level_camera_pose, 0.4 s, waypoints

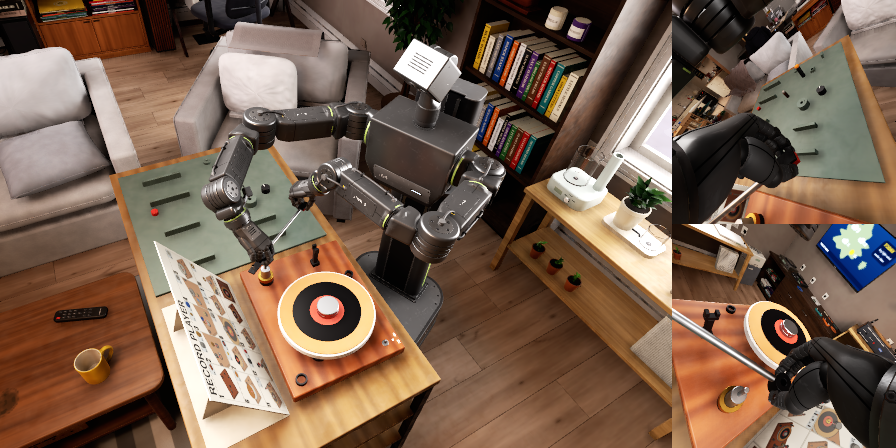R -137 889 714, 0 100 1, 83 1 -56, 18, tips 13 24 104, 20 55 105, 5 54 105, -8 34 48, -18 34 44. L -39 889 909, -1 100 0, 89 1 -45, 10, tips 13 -28 104, 20 -50 105, 5 -50 105, -9 -35 47, -18 -35 43. Base. Camera 1067, 4 73 69, 100 -6 0
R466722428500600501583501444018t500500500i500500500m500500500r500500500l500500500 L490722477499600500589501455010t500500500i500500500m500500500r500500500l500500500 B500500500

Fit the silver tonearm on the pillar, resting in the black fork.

R464722430500600500583500444003t500511497i499495499m500496498 L489722479500600500589500455000t501488496i499506498m500505497
